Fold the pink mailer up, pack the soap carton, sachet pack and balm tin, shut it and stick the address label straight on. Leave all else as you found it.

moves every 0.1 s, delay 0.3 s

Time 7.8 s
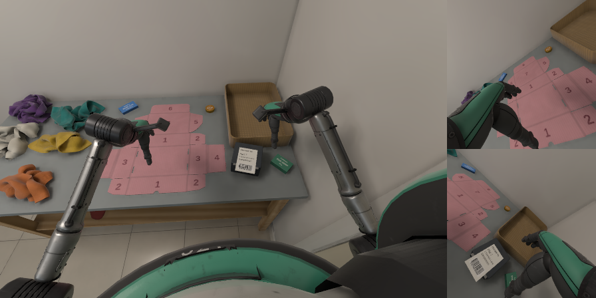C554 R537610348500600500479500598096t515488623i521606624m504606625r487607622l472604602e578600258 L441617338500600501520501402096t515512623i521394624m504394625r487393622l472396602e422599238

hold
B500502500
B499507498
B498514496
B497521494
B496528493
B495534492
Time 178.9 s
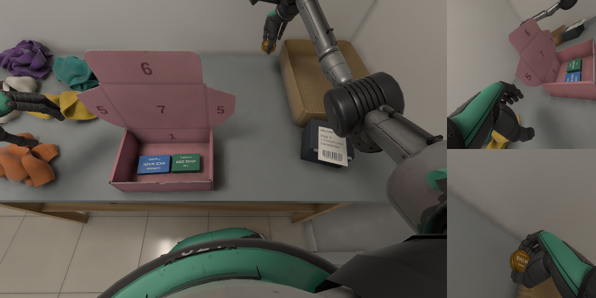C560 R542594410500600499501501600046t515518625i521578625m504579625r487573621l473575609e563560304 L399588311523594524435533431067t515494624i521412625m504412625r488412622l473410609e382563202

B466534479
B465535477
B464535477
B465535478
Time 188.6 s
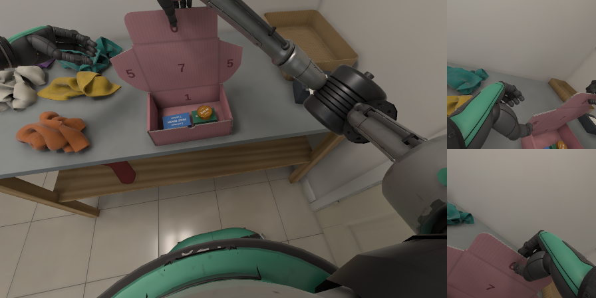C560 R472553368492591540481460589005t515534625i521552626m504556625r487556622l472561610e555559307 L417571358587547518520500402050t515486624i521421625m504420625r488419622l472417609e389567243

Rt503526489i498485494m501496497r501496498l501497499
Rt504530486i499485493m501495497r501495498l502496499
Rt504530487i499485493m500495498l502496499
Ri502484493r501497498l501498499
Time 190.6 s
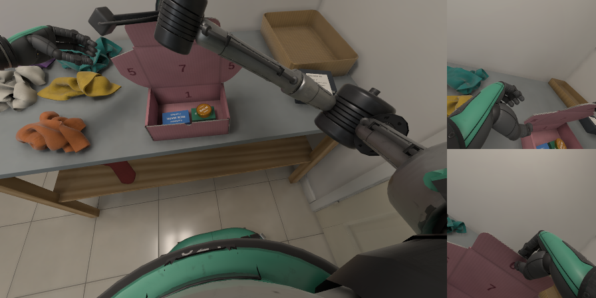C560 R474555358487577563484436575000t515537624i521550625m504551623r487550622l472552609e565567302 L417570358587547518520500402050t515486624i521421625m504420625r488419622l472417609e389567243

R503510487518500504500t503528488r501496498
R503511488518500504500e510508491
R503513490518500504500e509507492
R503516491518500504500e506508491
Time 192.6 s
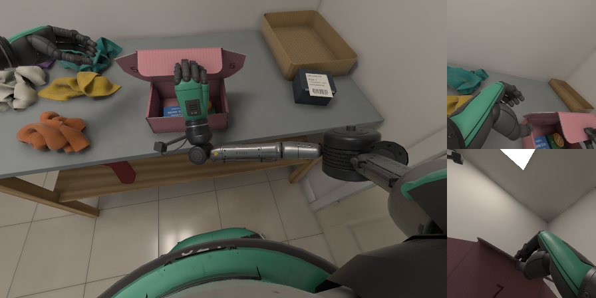C560 R475576351479489597502401489000t515537624i522551626m504552624r487552622l472552609e564580293 L417570358586547518520501402050t515486624i521421625m504420625r488419622l472417609e389567244

R500505505t501512496i498491497m500496499r501496498
Rm500495498l500501500
hold
Rt502511496r500497498
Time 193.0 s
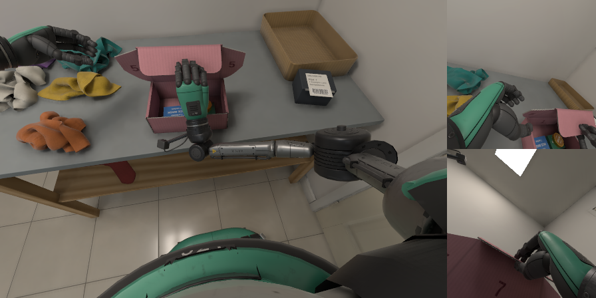C560 R475578354479484596502401484002t515536624i522552626m504554624r487553622l472552609e562580293 L417570358586547518520500402050t515486624i521421625m504420625r488419622l472417609e389567244

R500503504t501508498i499493498m500496499r500498499 L499501505499501500500
R500497503494501499500t500503499i500498499m500499499r500499500 L499501522499505500500
R500489503490501499500t500499500i500501500m500501500r500501500 L500501539500508500500
R500481506487501499500i500502501m500502500r500502500l500501500 L502500533500507500500
R500476508484501498500t500498500i500504501m500503501r500503500l500502500
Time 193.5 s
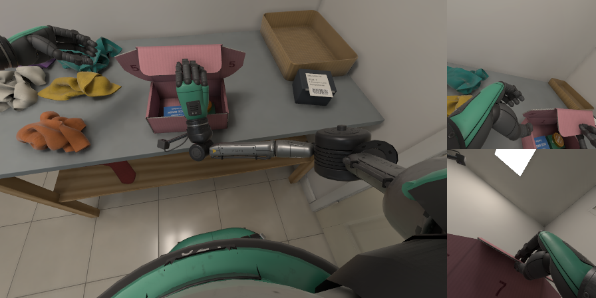C560 R475578354479485597502401485002t515536625i521552626m504554625r487553621l473552609e563580294 L417571360587547516519500402050t515486624i521421625m504420625r488419622l472417609e391566249

R500473509483500498500t500498500i500506501m500503500r500503500l500503500e513489506
R499473510484500499500t500494500i500509500m500506500r500507500l499506500e509488508
R498476513485500499500t500490500i500515498m500511500r500512500l499510500
R499481515486500498500t501486500i500516498m500515501l500517501
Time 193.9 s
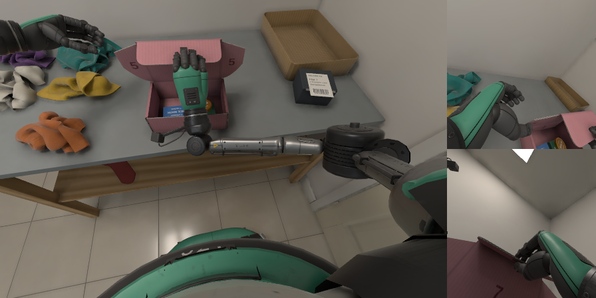C560 R475570356480505598500400505006t514534624i521556627m504556625r487556622l473554609e569577294 L417571369588547509511500401050t515486624i521421625m504420625r488419622l472417609e397562259

R500485505489500499500t501483500i500516499m500518501r500512500l500520501
R502488491493500500500i500512500r500514500
R507485479493499501500t500494500i500507500l500510499
R512481474491497502500
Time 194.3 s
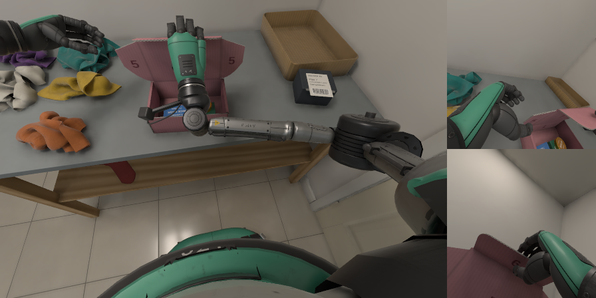C560 R475562361480527594497404527033t515523625i521571625m504570625r487567622l472568609e570573297 L418571369588547510511500401050t515486624i521421625m504420625r488419622l472417609e397562259

R520479487488495505500e523491498
R527479507485494509500e531484499
R530478518483492510500e534480498 L501500501
R530479519483492511500e535479496
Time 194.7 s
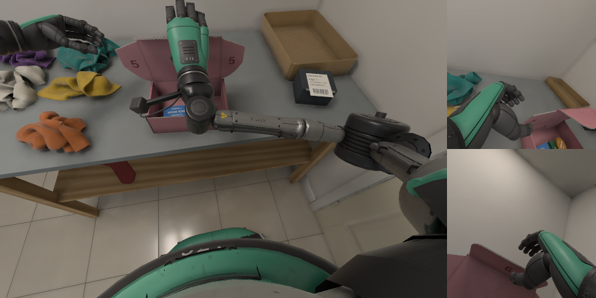C560 R478555352476538589498408539051t515514625i521580625m504580626r487580622l472581609e577572296 L417570369588547510511500401050t515486624i521421625m504420625r488419622l472417609e397562260

R530481518484492511500
R529484517484492510500i500499500
R529491517483491510500
R528497517483491511500
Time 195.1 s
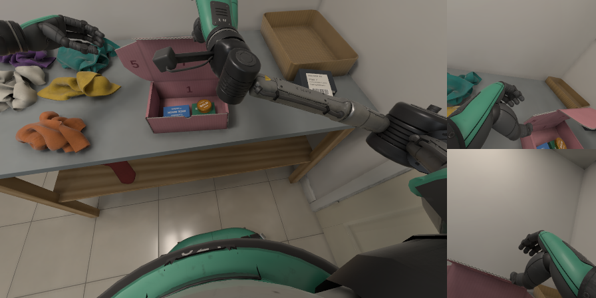C560 R490547359460554574506421561051t515514625i521580625m504580626r487580622l472582609e592563294 L418571369588547510511500401050t515486624i521421625m504420625r488419622l472417609e397562260

R527504517483492511500
R526510517483492510500
R525517516483492510500e521482486
R525523515483492511500
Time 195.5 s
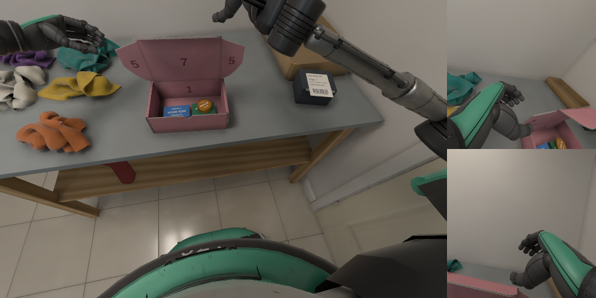C560 R502544366442562553508439579051t515514625i521580625m504580626r487580622l472582609e604555288 L418570369588547510511500401050t515486624i521421625m504420625r488419622l472417609e397562260

R524527516482492511500
R524528516483491510500
R523527515484492510500
R523526515484493510500e498503501
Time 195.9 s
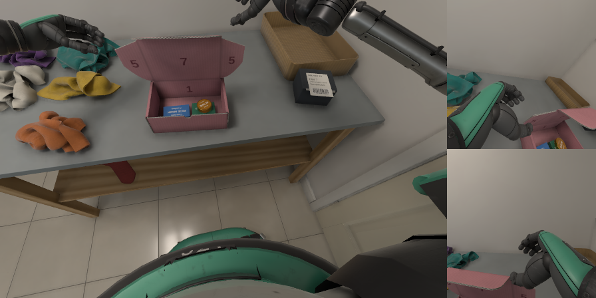C560 R512552372427562529505463593051t515514625i521579625m504580626r487580622l472582609e612548283 L418570369588547510511500401050t515486624i521421625m504420625r488419622l472417609e397562260

R522527515484493510500e492515504
R521529514483492510500
R516522509488493508500
R506509503495496504500
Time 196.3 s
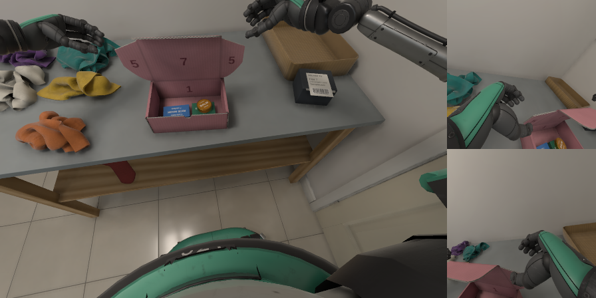C560 R522564378417555505498487599051t515514625i521579625m504580626r487580622l472582609e611549283 L418570369588547510511500401050t515486624i521421625m504420625r488419622l472417609e397562260

hold
hold
R500499499
hold
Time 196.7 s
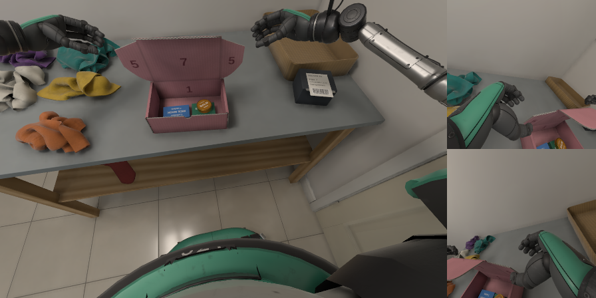C560 R527571381412547491490500600050t515514625i521579625m504580626r487580622l472582609e608554284 L418571369588547510511500401050t515486624i521421625m504420625r488419622l472417609e397562259

R498501499t500504500i500497500m500496500r500497500l500495500 L503502499t500497500i500503500m500503500r500503500l500504500
R487507495t500505500i500495500m500495500r500495500l500493500 L514507497t500495500i500505500m500505500r500505500l500505500
R477513491t500505500m500495500r500495500l500493500 L523513495500499500500i500505500r500505500l500505500
R476513492500501500500t500505500i500495500m500494500r500495500l500494500 L524513497t500495500i500505500m500505500r500505500l500505500
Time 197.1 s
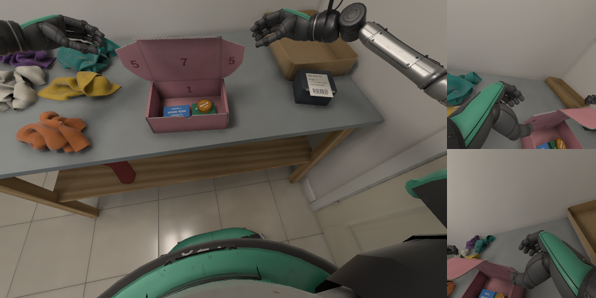C560 R527571381412547491490500600050t515514625i521579625m504580626r487580622l472582609e608553284 L418571369588547510511500401050t515486624i521421625m504420625r488419622l472417609e397563259

R480511495t500505500i500495500m500494500r500495500l500494500 L521511499t500496500i500505500m500505500r500505500l500505500e501507494
R482510498t500504500i500495500m500494500r500495500l500494500 L519510501t500496500i500505500m500505500r500505500l500505500
R484509498t500505500i500495500m500494500r500495500l500494500 L516509502t500496500i500505500m500505500r500505500l500505500
R490504499t500505500i500495500m500494500r500495500l500495500 L510505501t500496500i500505500m500505500r500505500l500505500
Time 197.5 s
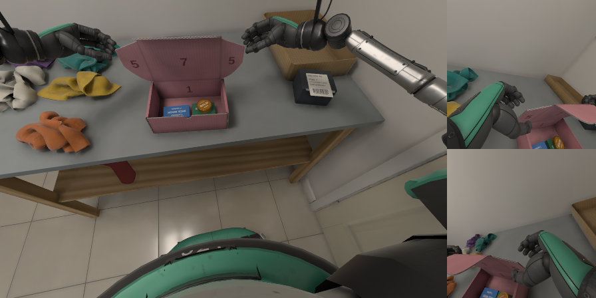C560 R518576378412547492491500600038t515520625i521573625m504573626r487574622l472573609e607555285 L427575368588547510512500401039t515481625i521427625m504426625r488426622l472424609e397567256

Rt500505500i500495500m500494500r500495500l500495500 Lt500495500i500505500m500505500r500505500l500505500
Rt500506500i500495500m500494500r500495500l500495500 Lt500495500i500505500m500505500r500505500l500505500
Rt500506500i500495500m500494500r500495500l500495500 Lt500495500i500505500m500505500r500505500l500505500
Rt500505500i500495500m500494500r500495500l500496500 Lt500495500i500505500m500505500r500505500l500505500
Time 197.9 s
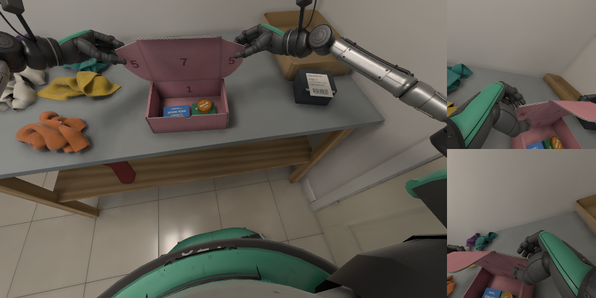C560 R512579377412547492491500600025t515526625i521567625m504565626r487567622l472566609e605557287 L432579369588547510512500401028t515476625i521433625m504433625r488432622l472430609e398569256

Rt500506500i500495500m500494500r500495500l500496500 Lt500495500i500505500m500505500r500505500l500505500
Rt500506500i500495500m500494500r500495500l500496500 Lt500495500i500505500m500505500r500505500l500505500
Rt500506500i500495500m500494500r500495500l500496500 Lt500495500i500505500m500505500r500506500l500505500
Rt500506500i500494500r500494500l500496500 Lt500495500i500505500m500505500r500506500l500505500
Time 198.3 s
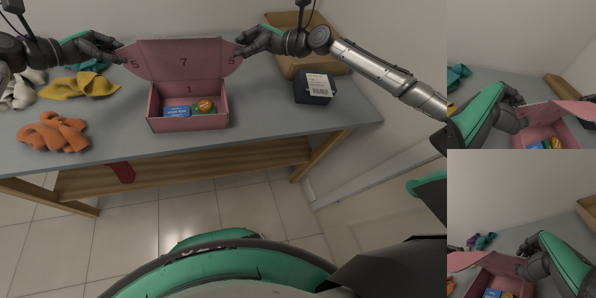C560 R513579377412547492491500600012t515532625i521561626m504558626r487561622l472560609e605557287 L432579369588547510512500401016t515470625i521439625m504439625r488438622l472437609e398569256

Rt500501499i500494500m500499499r500494500l500496500 Lt500495500i500506500m500505500r500506500l500505500
Rt500504498i500498499m500496498r500493500l500495500 Lt500495500i500505500m500506500r500501499l500505500
Rt501516494i499495497m501494497r500497499l500494500 Lt500498499i500502499m500501499r500502499l500505500
Rt502527489i499491495m501492496r501496498 Lt501488495i500505497m501503498r500503499l500505500
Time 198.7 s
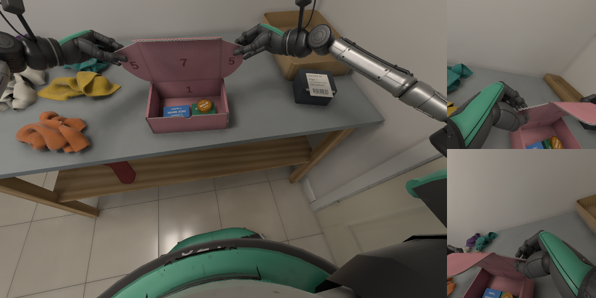C560 R513579377412547492491500600003t515536626i521555626m504553627r487555622l472555609e605557287 L432579369588547510512500401004t515464625i521445626m504445626r488444622l472443609e398569256

Rt503532486i499489495m501491496r501494497 Lt502477490i499510495m501505496r500503499
Rr501495498 Lt503472487i499514493m501508496r500504499
Rt503528487i499489495 Lt503474488r501504498
Rm500490495r501495498
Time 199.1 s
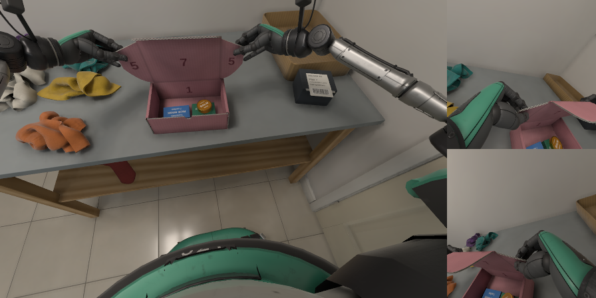C560 R512579377412547492491500600000t515539624i521551624m504552626r487553622l472549609e605557287 L432578369588547510512500401000t516462624i521448625m504446625r487446622l472449609e398569256

hold
R501501499499503500500m501490495 L500500499500497500500i497513494
R501502496499509500500 L500500496500491500500r500503499
R501502492499513499500 L501500493500486500500
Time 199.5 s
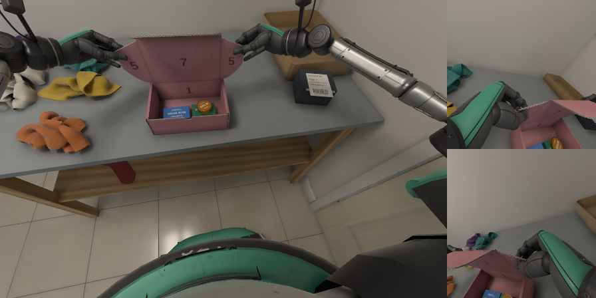C560 R513579377412547492491500600000t516539624i522551624m503552626r487553622l472549609e605557287 L432579369588547510512500401000t516461624i523449625m505447625r488447621l472450609e398569256

R500502490500514500500e510496491 L501501492500485500500
R499502491500513500500e504510489 L502501493499486500500
R498502492499514500500e499522488 L502501493499486500500r501505498
R497502492499517500500r501494497e495529487 L503502492500484500500
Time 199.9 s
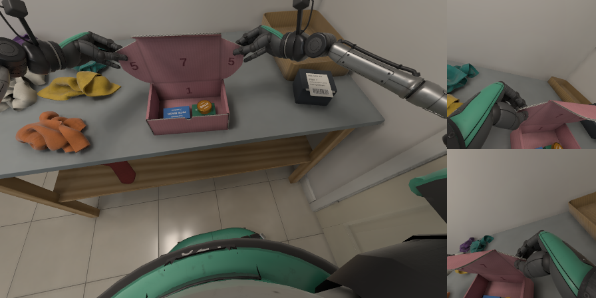C560 R513579376412548504505500600000t516539624i522551624m504552626r487553622l472549609e609553284 L433579368585547523526500404000t516460624i522448625m505447625r488446622l472450609e394571248

R497503491499518501500 L505502491500483500500
R497503492499518501500 L506502492499483499500
R496503492499518500500 L507502493499483499500
R495503491499519500500 L508502493499482500500
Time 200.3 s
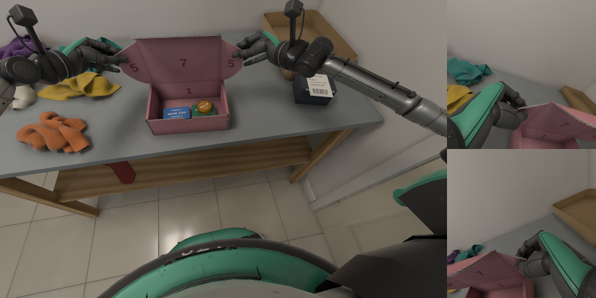C560 R512579373415547524526500596000t516539624i522551624m504552626r487554623l472549609e607564279 L433579365578547542547501412000t516460624i522449625m505446625r488445622l472450609e390571240

R493503491499519500500 L509502493499482500500t503476489r501507497e522525495
R492503491499518500500 L510503493499482499500e525525498
R490504490500518501500 L512503494500482499500e530526500
R488504490500518502500 L514503494501482499500e534526502
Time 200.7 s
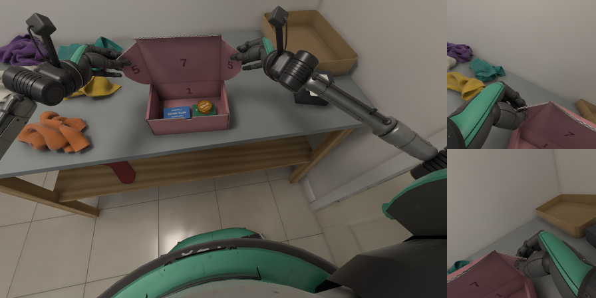C560 R511579370424547545551500586000t516539624i522551624m504553626r487554622l472549609e600575277 L436579362564547560568501427000t516460623i522448625m505446625r488445622l472450609e397580236

R485505490501517502500t502527488i498487494r501493497 L517504495501482498500e536524503
R483505490501517502500 L519504495502483498500
R482506490502517502500 L520505496503483498500
R481507491503517502500 L520506496503483498500i498515493r500502499
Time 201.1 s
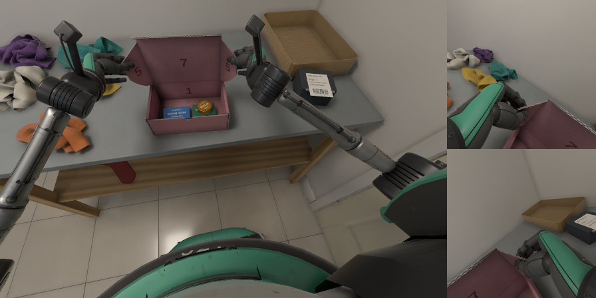C560 R508579367438545564572500570000t516540624i522552624m504552626r487552622l472549609e588584277 L439579359547545576585501447000t516460623i522448625m505447625r488447621l472450609e410591236

R483506493502512502500 L517505498502487498500
R488505496500505502500 L511503500501494499500
R492504499499500501500t500526488r501498499
hold
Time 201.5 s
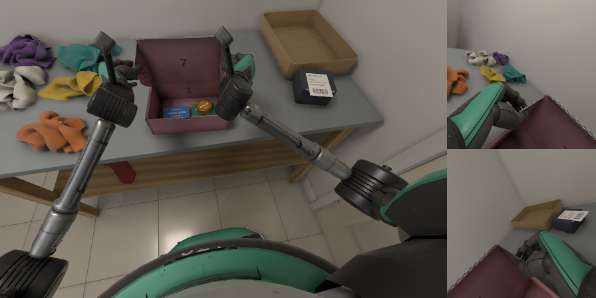C560 R503580364455539580587499549000t517540624i522553625m504552626r487549621l472549609e572591277 L445580357527539588595501470000t517460624i521446625m505447625r489450620l472450609e425597237

hold
R495512492504499503500e506502493 L504510494505501498500t501477490
R496520484509500505500 L505518486510500496500
R497525481511499506500 L505523483512500496500
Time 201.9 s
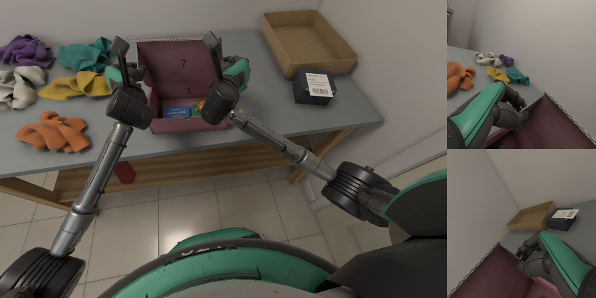C560 R502580363458538583589499545000t517540624i522554625m504553626r488549621l472549609e571591277 L446581357523538589597501474000t517460623i521446625m504447625r488450620l472450609e426598237

R498527484511498507500 L504525485513501496500
R499529486510496506500 L502527487511503496500e497502472
R500529489508495505500 L500527489509504496500e495500477
R499521495503496503500t500526488i497484492 L501520495e497500487
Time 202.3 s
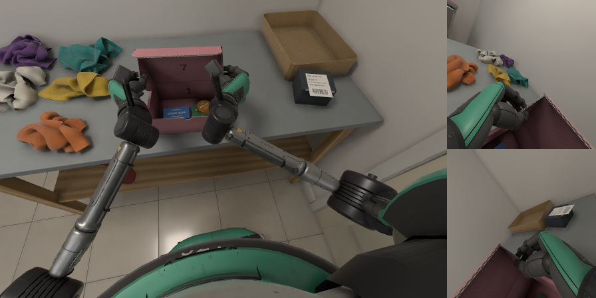C560 R503586358458522588590499543000t517540624i522553625m504553626r488551621l472549609e575594271 L446586352523522595597501476000t516460624i521446625m505447625r488449620l472450609e427601225

R497512500 L501511500500502499500
R497507502
Li498515494m500509495r500504498
Lt502482493i499511496m500507497r500503498
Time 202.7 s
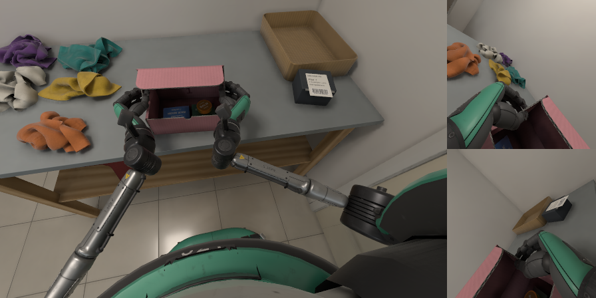C560 R504592353455508589589499546000t516540624i522553624m504554627r488552622l472549609e578594267 L446593347526509596596501474000t515460624i521447625m505446626r488447621l472450609e426600218

R498509501 L502506502t501494498i500504499m500502499r500501500
R498511500 L502508501t500501500i501500500m500499500r500499500l500499500
R498510500 L502507501t500501500i500499500m500499500r500498500l500498500
Rt502526489i498486494m500488494 L501504502t500501500i500498500m500498500r500498500l499498500
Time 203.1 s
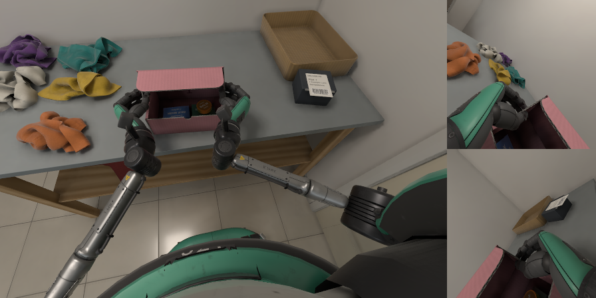C560 R504593353454508589589499546000t515540624i521552624m504554627r488552622l472549609e579594266 L446593347527509596596501473000t515461624i522447625m504446626r488447621l472450609e426600218

R498506501 L499503502t500502500i500498500m501498500r500497500l498498500
Lt500505499i500494499m501493499r500493500l497491501
L498503502t500511500i500487499m500486499r500487500l498480500
L498502502t500516500i499481499m500485499r500483501l499473499
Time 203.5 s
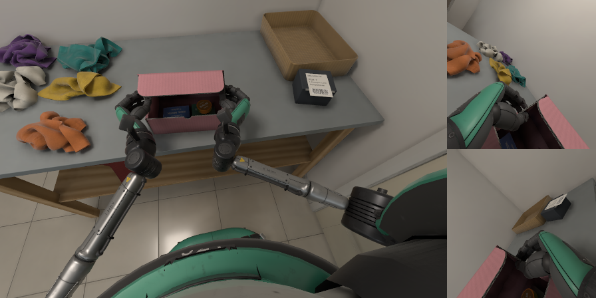C560 R504594353454508589589499546000t514539624i518552624m503554627r488552622l472549609e579595266 L447595346528510596596500472005t515463624i522443626m504443626r488445621l474449609e426600217

L497500502t500518501i499482500m499484500r500482501l500478499
Rt504526488i503486494l498501500 L498499498t500519500i499483500m499484500r500487501l500481499
L501498481t500513500r500487500l500492501
L503497464i500494501e493496468
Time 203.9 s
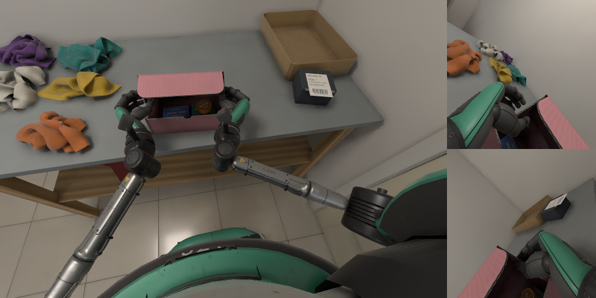C560 R504595352454509589589499546000t514539624i517552624m503553627r488552622l473549609e579595266 L446595346528510596596500472037t515478624i521425625m505427625r488427622l473422609e425600217

Rl496501501 L498496463l500499500e489493467
L489494474e485490475
L472490493499504501500e478488485
L459485510498509503500e475487493
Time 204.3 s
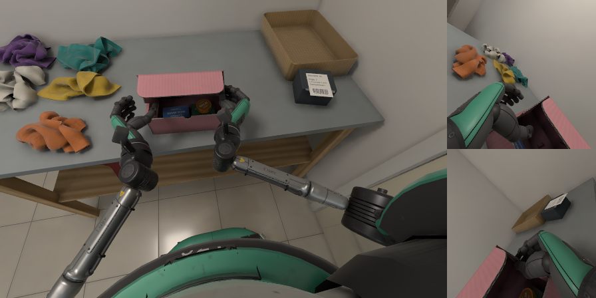C560 R503595352454509588589499546000t516539624i521552624m503553626r488551622l474549609e579595266 L446593334528511596596500472061t515491624i521415626m504415625r488415622l473414610e423598206

L458482523497513506500e464483508
L465481531496515508500e450474523
Rt501526489l495501500 L480483538496517510500e447467537
L493486542496518512500e454464544
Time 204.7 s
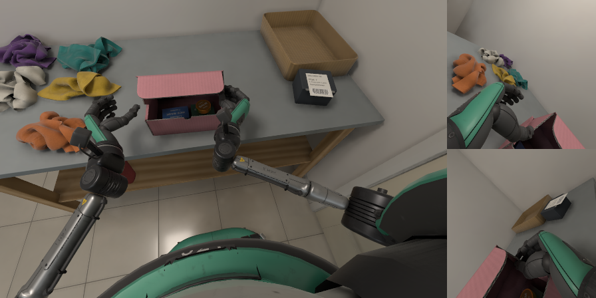C560 R503595352454509588589499546000t516539624i521552624m503553626r488551622l473549609e579595266 L432588336538515591592504461061t515492624i521415626m504415625r488415622l472412609e411593204

L501489544495518513500e463462548
L505490544495518513500e470459550
L506490542495518513500e478458549
L507490538494517513500e485457547
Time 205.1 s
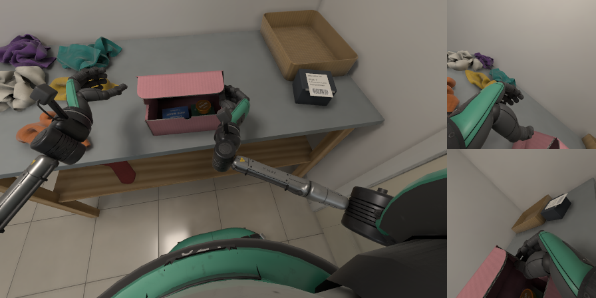C560 R503595352454509588589499546000t516539624i521551624m503553626r488551622l473550609e579595265 L429582353557527577577515438061t515492624i521415626m504415625r488415622l472412609e392578222

Rl494500501 L510485531494516514500e488454542
L513481523495514517500e491451536
L516476512495512519500e494453527
L519472502494511520500e496457519
